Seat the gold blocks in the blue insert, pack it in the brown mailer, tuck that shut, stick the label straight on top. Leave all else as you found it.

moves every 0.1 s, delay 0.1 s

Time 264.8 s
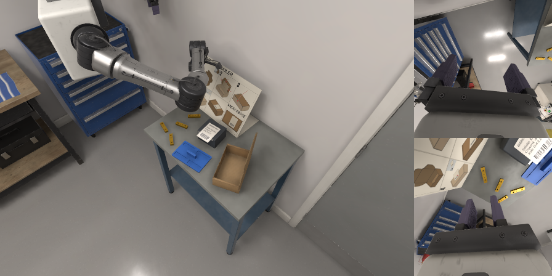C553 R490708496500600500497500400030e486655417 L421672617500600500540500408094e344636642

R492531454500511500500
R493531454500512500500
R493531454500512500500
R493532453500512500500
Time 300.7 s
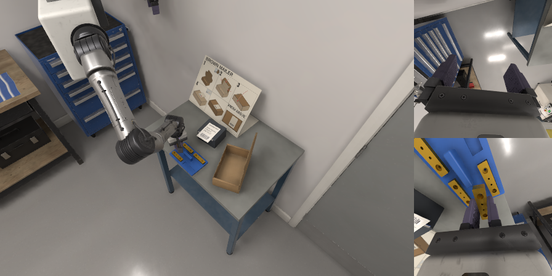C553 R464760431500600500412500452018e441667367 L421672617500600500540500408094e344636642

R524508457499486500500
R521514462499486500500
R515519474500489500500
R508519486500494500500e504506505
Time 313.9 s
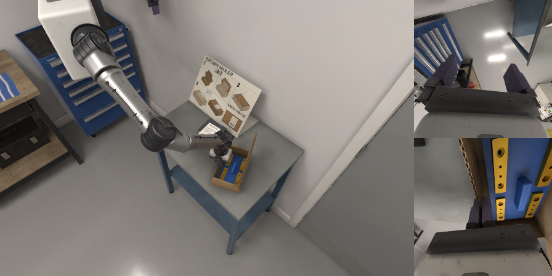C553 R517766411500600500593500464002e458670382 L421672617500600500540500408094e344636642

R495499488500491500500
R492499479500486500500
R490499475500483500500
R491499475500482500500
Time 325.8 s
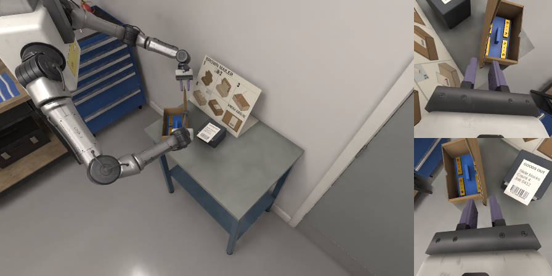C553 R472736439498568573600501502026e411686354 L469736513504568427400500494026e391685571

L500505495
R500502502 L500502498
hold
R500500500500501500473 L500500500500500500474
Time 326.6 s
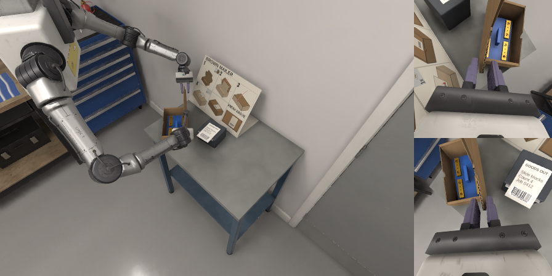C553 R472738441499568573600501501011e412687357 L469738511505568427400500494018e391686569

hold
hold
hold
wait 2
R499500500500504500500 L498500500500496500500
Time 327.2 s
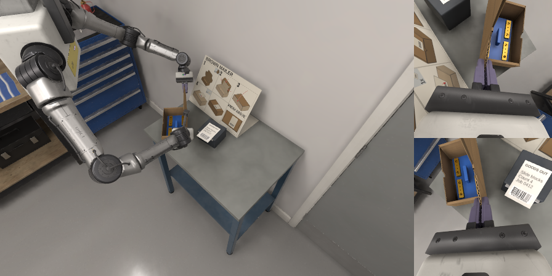C553 R472738441499568573600501501002e411687357 L469738511505568427400500494002e391686569

R497500500500508500500 L497500499500492500500
R494500500499513500500 L494500499500487500500e486502515
R493500501499517500500 L493500498500483501500
R493500502500518500500 L493500498500481501500
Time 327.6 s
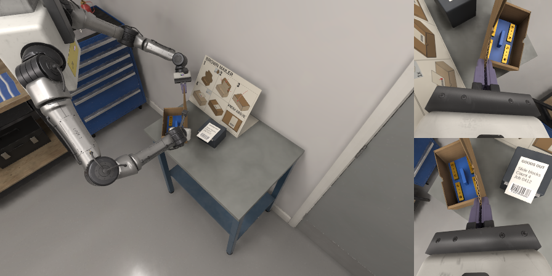C553 R471738441510568572599500487002e409687354 L468738510515568428402500479002e388687572

R493500502500518500500 L493500498500481500500
R494500503500519500500 L493500497500481500500
R494500503500519500500 L493500497500481501500
R494500504500518500500 L494500496500481501500
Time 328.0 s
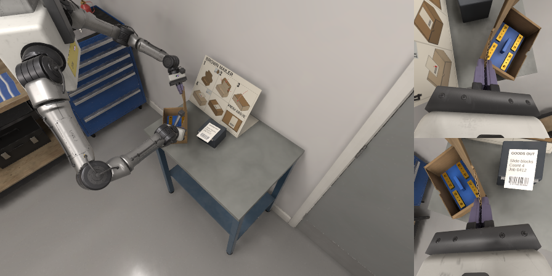C553 R468738442529568567592500460002e403689351 L464738509535568436412500452002e380689578

R494500504500518500500 L495500496500481500500
R494500505500519500500 L495500495500482500500
R495500506500519500500 L495501495500482501500
R496500506500518500500 L495501494500481501500
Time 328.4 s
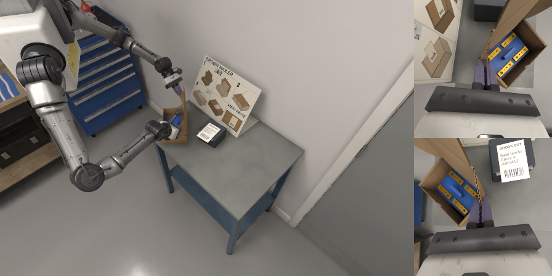C553 R465738443546568556577500436002e392697355 L462738508551568448428500430002e373693579

R496500506500518500500 L496501493500481500500
R496500506500518500500 L497501493500481500500
R496500506500518500500 L497500493500482501500
R497500507500518500500 L497500493500482501500
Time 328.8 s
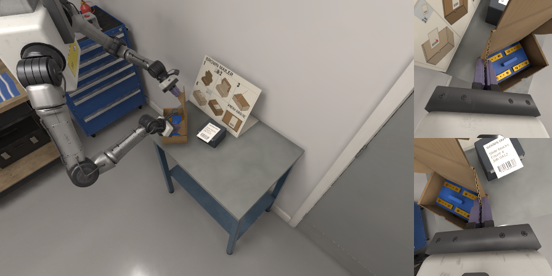C553 R463738445560569542557500418002e380708366 L460738505564568464451500413002e365702570

R498500507500518500500 L498501493500481500500
R498500507500518500500 L498501493500481500500
R497500507500519500500 L499501493500481500500
R497500507500519499500 L498501493500482499500
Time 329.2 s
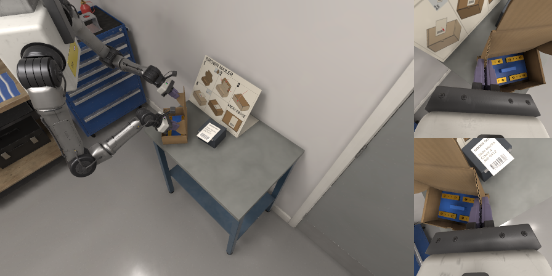C553 R462738448569568524532500405002e370716382 L459737502571568484478500403002e359711557

R497501507500518497500 L497502493500482497500
R495503506501516493500 L495504493499484494500
R492505505502513489500 L492506494499486490500
R489507504502509486500 L490508497499490486500
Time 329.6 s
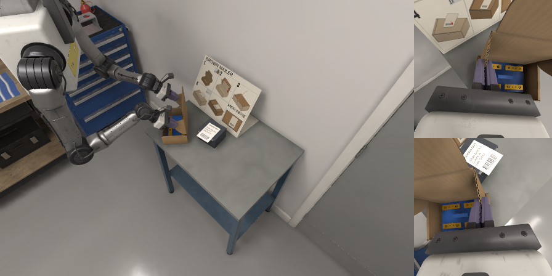C553 R460738450578563505507500400002e360720399 L458738500578563502503500400002e353717542

R488508502501506483500 L488510498499494483500
R488509500501502481500e468495510 L488510499500497481500e469504488
R489510499501501481500e471494510 L488511499501499481500
R490511499501500482500e476495512 L489512499501500482500
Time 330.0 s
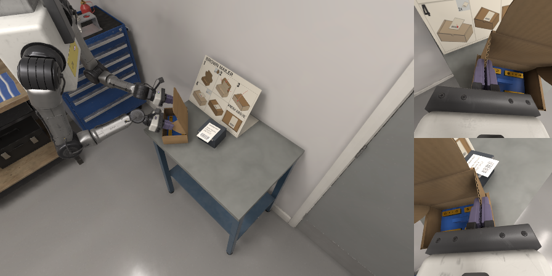C553 R456742451591540501500502400002e346718407 L453742499591541509510499401002e341720534

R490512500500500483500e488497502 L490513500500500483500e478502483
R492511500500500486500e500500491 L492512500500500485500e487501490
R495508499500500489500 L495509499500500489500
R499503500501500494500 L498505499500500493500
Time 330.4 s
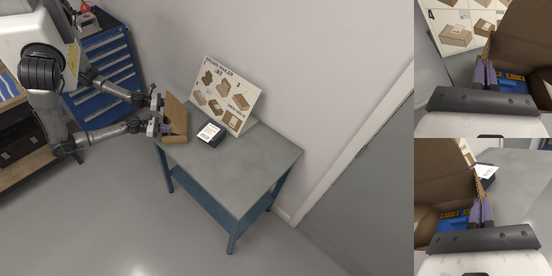C553 R452747451598519502501502400002e340717407 L450746498598519509510497401002e332720528

hold
hold
R500499500500500500500 L499500500
hold
hold
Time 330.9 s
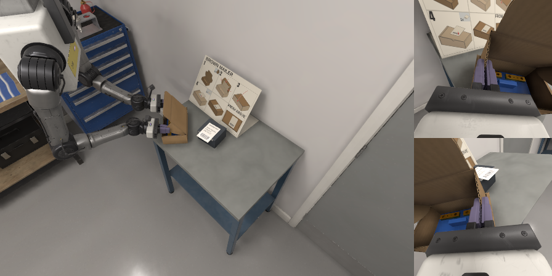C553 R452747451599515502501503400002e342718405 L449747498598515509510497401002e332720528

L500501500500500500518
hold
hold
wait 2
L500499500
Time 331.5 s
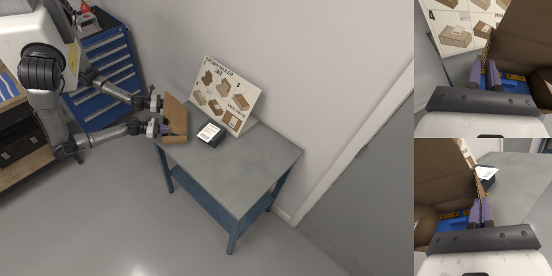C553 R452747451599516502501503400002e342718405 L449747498598515509510497401017e332720528

L499499500
L491499500
L482498499500501500520
L477494501503505503500
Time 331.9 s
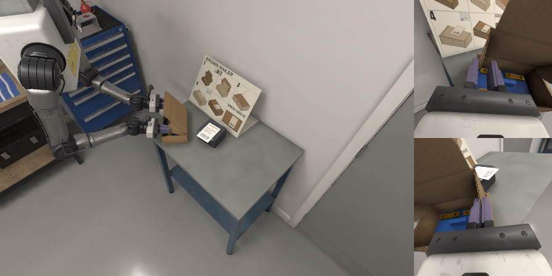C553 R452747451599516502501503400002e342717405 L447747498598515509510497401020e331720529

L479488505505509506500
L483484508507512507500
L486482508508514507500
L488482508508515508500
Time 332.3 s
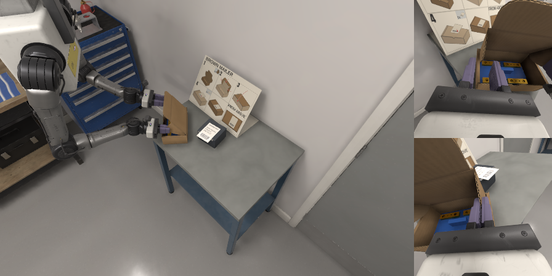C553 R452747451599516502501503400002e342718405 L438742500597523497496505400034e322719537

L487483507508516509500
L488483506508516509500
L491483504508515508500
L495482500508515508500
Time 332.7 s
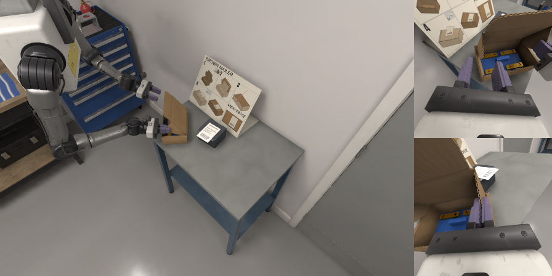C553 R452747451599516502501503400002e342717405 L433734503591537479472514405040e328712563

L498482497508515509500
L501481494508515509500
L504481492508515509500
L506480490508515509500
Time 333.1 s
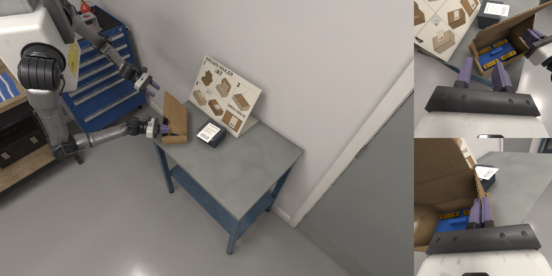C553 R452747451599516502501503400002e342717405 L432726501579550465450520416040e342702580

L507480489508515509500
L507479488508515509500
L507480489508515509500
L506480489508515509500e545471505
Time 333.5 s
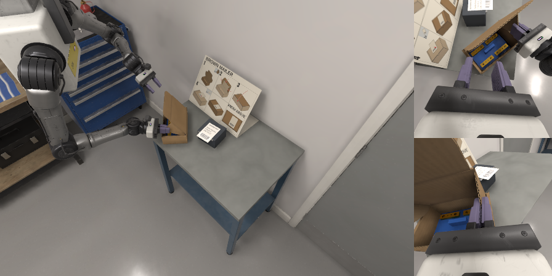C553 R452747451599516502501503400002e342717405 L434718496563564457431521431040e361692586

L506481488508515509500e544471501
L508484487508515509500e543473496
L511488485507515509500
L514493482508515509500
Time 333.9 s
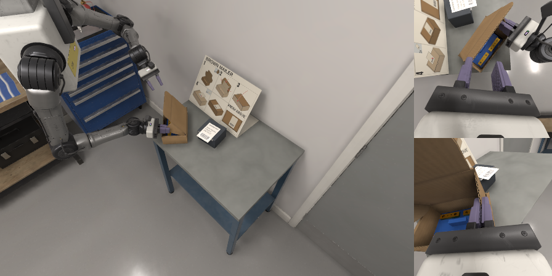C553 R452747451599516502501503400002e342717405 L437711491544577453415518451040e379680587

L516498479508515509500
L518503477508515509500
L520505476508515508500
L520506476508514508500
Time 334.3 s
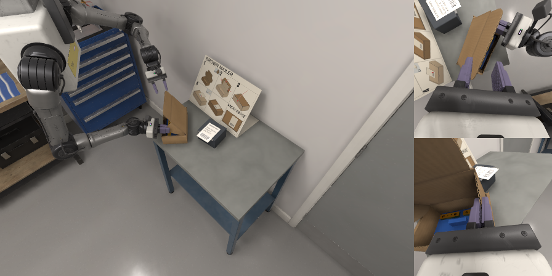C553 R452747451599516502501503400002e342718405 L444711482522586455404511473040e396672578

L520506477507514508500
L517512481506512507500
L513517486505509505500
L505520492
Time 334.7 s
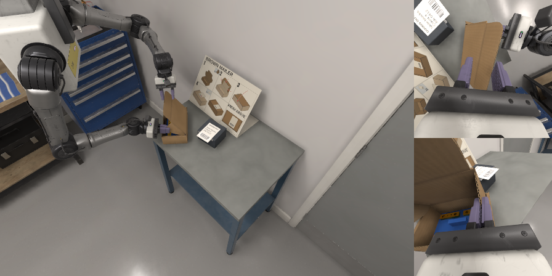C553 R452747451599516502501503400002e342718405 L452715473504592461400502492040e409668564

L498520497501501499500
L491518500501500495500
L488516500501500491500
L488517500500500489500
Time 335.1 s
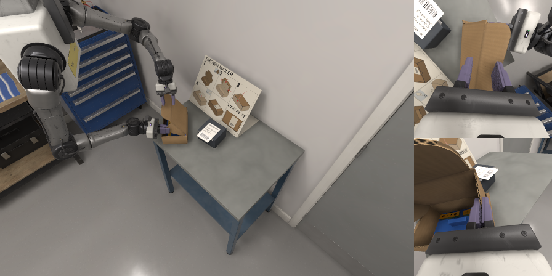C553 R452747451599515502501503400002e342718405 L451722472506593463400505495040e409671560

L490519500500500487500
L494517501501500484500
L497515500501500482500
L499513500500500481500
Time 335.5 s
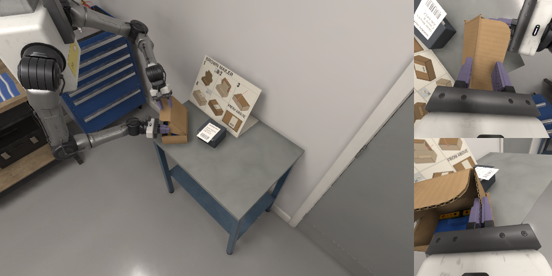C553 R452747451599515502501502400002e342718405 L448728472525590464403525495040e405676562

L501512501500500481500
L502510501500499484500
L503509501500499489500e492509500
L502506500500500494500
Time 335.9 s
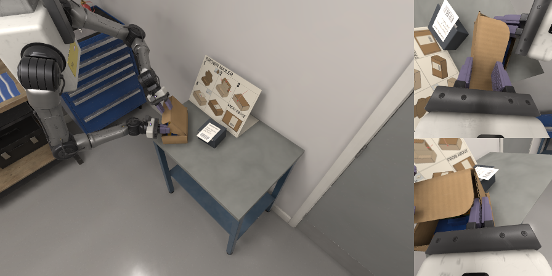C553 R452747451599515501501503400002e342718405 L448732472546581465412548495040e399682564

hold
L499501501500500506500
R499499500500500499518 L496496501499500514500
L497492500499500518500
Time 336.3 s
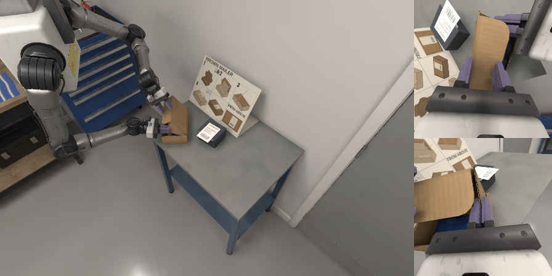C553 R452747451599516501501502400002e342718405 L448732472544583465411546496040e399682564

R500499500 L498490500499500518500
L500493500499500511500
L500497500
L499500500500499501500
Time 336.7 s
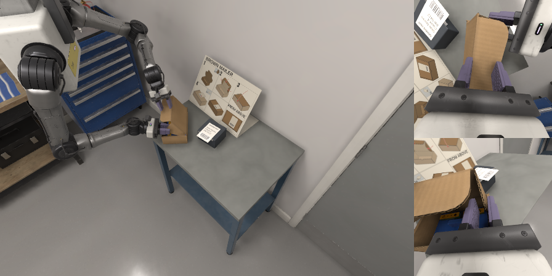C553 R452747451599515501501503400020e342718405 L448729472527589464404527495040e404676563

R498501500
R491499500
R483498499500500501500
R480498493501498506500
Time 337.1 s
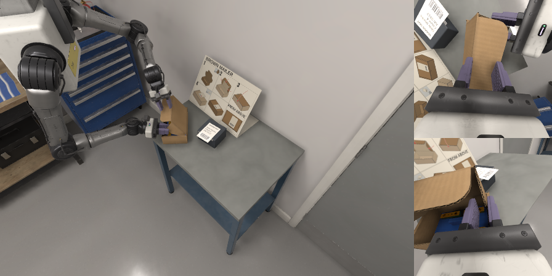C553 R449747451599515501501503400020e341717404 L447729472527589464404527495040e404676563

R484497486502497511500
R489495481503496514500
R494493480503496514500
R497494480503495515500
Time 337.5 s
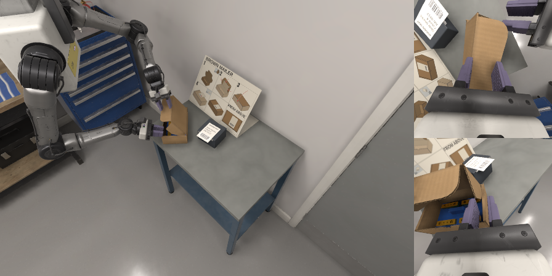C553 R443745445595531506505506400020e331714402 L447729472527589464404527495040e404676563

R498497481504494517540
R501500485504494517500
R506502489503494517500
R511505494503495518500
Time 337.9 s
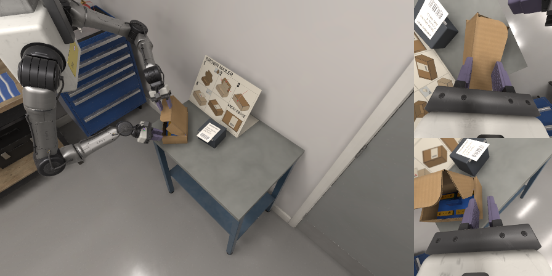C553 R443744438584551516511513401021e339712382 L447729472527589464404527495040e404676563

R515508497504495518500
R518509500504495518500
R519510501503494518500
R519510501503494517500
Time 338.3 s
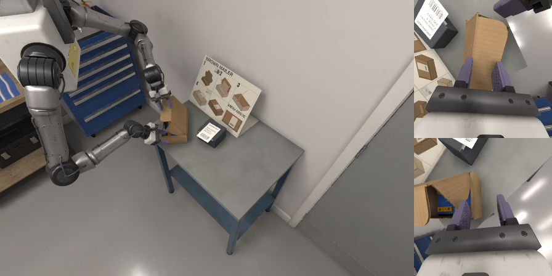C553 R450747437567570524514521403057e358711369 L447729472527589464404527494040e404676563

R519510501503495517500
R518510501504495518500
R518509501504494518500
R518509501503494517500
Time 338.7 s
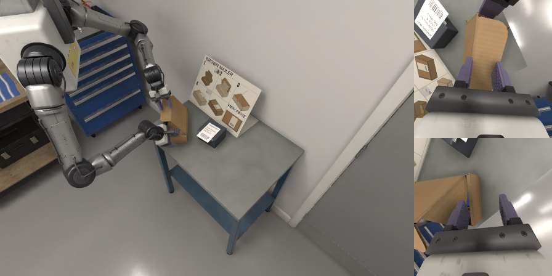C553 R458752437545583532515529405060e376708366 L447729472527589464404527494040e404676563

R518509502503495517500
R513513505503496513500
R507517508502497508500
R502519508
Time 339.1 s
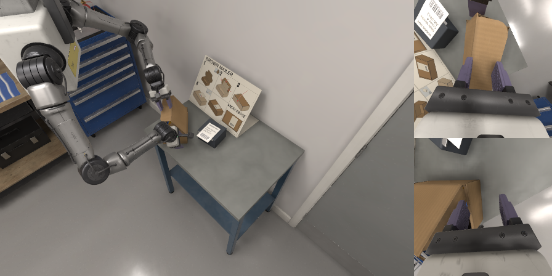C553 R464756439524589538515536408060e391706367 L447729472527589464404527495040e404676563

R501515504500500501500
R500509500
R499506499
hold
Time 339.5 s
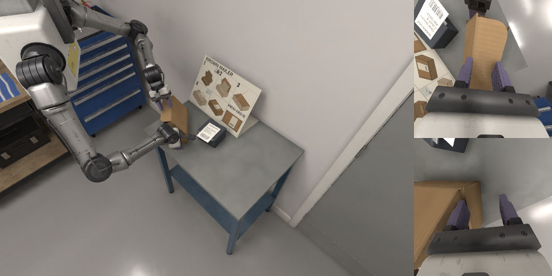C553 R465761440522589540515537408060e392707370 L447729472527589464404527495040e404676563

hold
L500500485500501500500
L501500470
L501500461
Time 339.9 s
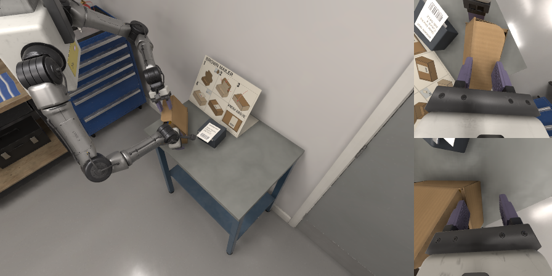C553 R465761440522589540515538409060e392707370 L447729468526590464404526495040e405676562

L501502465500500498500
L498507478500500492500
L495513492500500485500
L494518498500500483500
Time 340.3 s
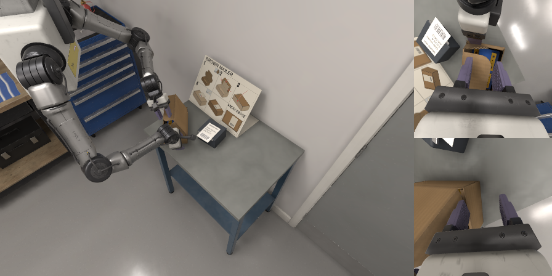C553 R465761440522589540515538409060e392707370 L448730456533587465406534495040e408679550

L496519499500500484500
L499518499500501489500
L500520500500501494500
L500521500
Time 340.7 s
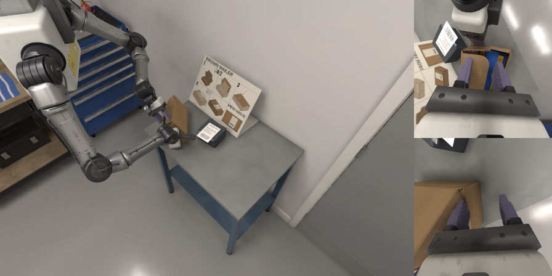C553 R465761440522589540515538409060e392707370 L447735456552578465416554496041e402686550

L500523500500500504500
L502522500500500507500e502500495
L501520500499501506500e502499496
L497516500499501502500
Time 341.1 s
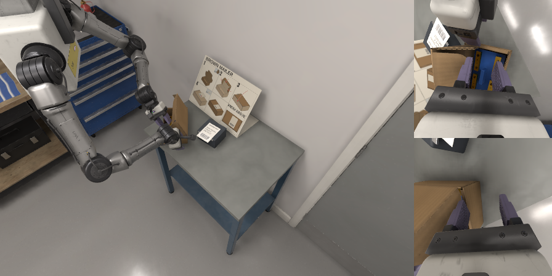C553 R465761440522589540515538409060e392707370 L447743456549580465414551496040e401689549

L495515500500500497500
L495513500500500494500
L496511501500500492500
L496510501501500491500
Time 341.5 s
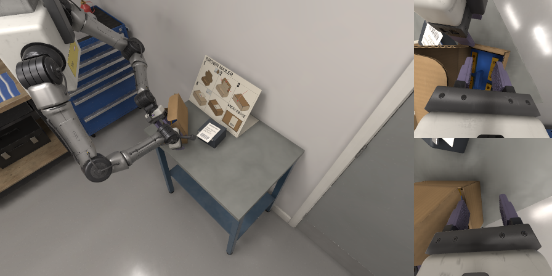C553 R465761440522589540515538409060e392707370 L446749456553577465417555496040e398692548

L496509500500500493510
L494507500500500502500
L491506501500500511500
L489505500499500516500
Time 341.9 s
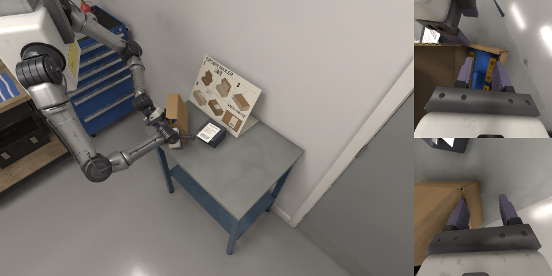C553 R465761440522589540515538409060e392707370 L444753456555576465418557496040e394695547

L489504500499500518500
L492503500500500519500
L493504500500500519500
L495505500499500516500
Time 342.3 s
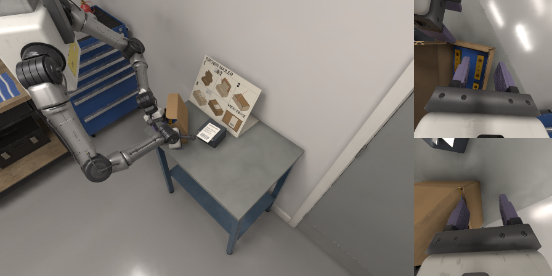C553 R465761440522589540515538409060e392707370 L440755456533587464406534495050e398692547

L497505501499500513500
L498505500499501510500e508494496
L499505500500501506500e506495496
L499505501500500503500
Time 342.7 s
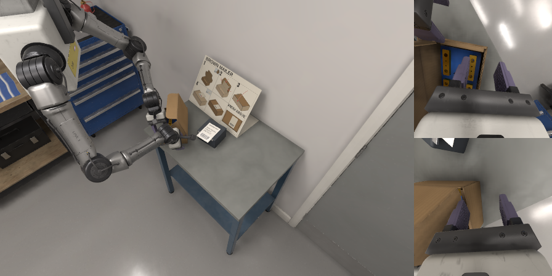C553 R465761440522589540515538409060e392707370 L439757456518591463402517496050e402689545

L499505501
L499504501
hold
hold
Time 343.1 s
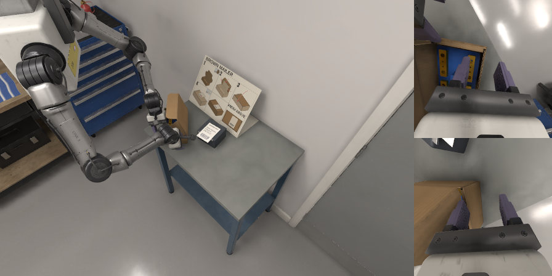C553 R465761440522589540515538409060e392707370 L438758456516591463401516495050e402689544

hold
hold
hold
L499500501
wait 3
R498499494 L494493501
R497492487498500500466 L486485503500500500476
R495486480498499498500 L474482510
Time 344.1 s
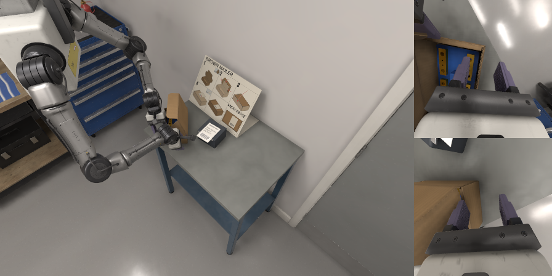C553 R465760439522589539515537408060e392707370 L437756456516591463401516495050e402689545

R494483478499498495500 L466483518499498499500
R494483484498496491500 L467487528496494498500
R495482493498493487500 L474490536492490496500
R498481500497491484500 L483491540490488494500
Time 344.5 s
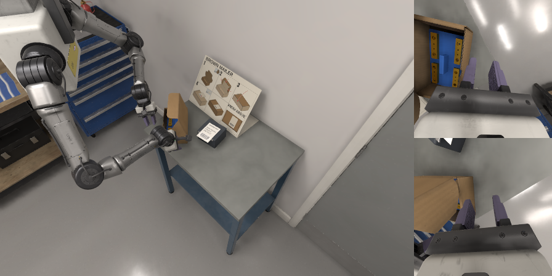C553 R462753431528588538522533408033e389703361 L424749465521589460402518489026e396689558

R498481502497491483500 L487492541489488494500
R498481502497491483500 L491491540489487494500
R497482502498491483500 L496491541489487494500
R497482503498491483500 L505491540489487493500
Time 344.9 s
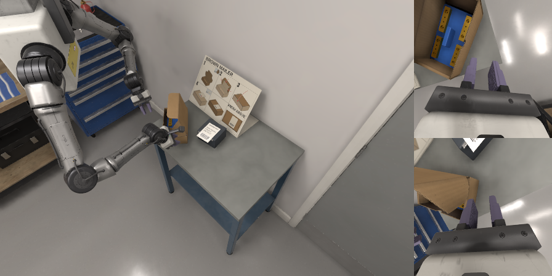C553 R461744432544580540541521412026e385700355 L419745482537580453408523468026e377691577

R496483503497491483500 L513490540489487493500
R495485504497492483500 L521490537489487494500
R493488505497492483500 L528490533489487494500e480494515
R489493506497491483500 L534491528490487493500e487498507
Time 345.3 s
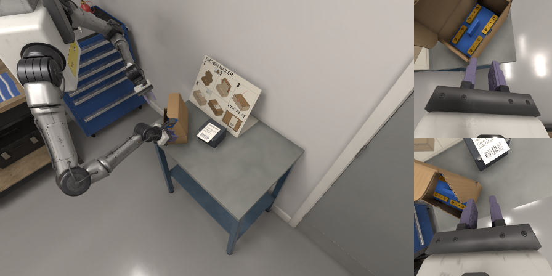C553 R459738433558569544556506417026e380698352 L425741498553568449418524447026e361689589

R487496506497491483500 L537491524490487493500
R485497507498491483500 L539491521489487494500
R485498508498492484500 L538492519490488494500
R491501509498494488500 L533496512493491495500
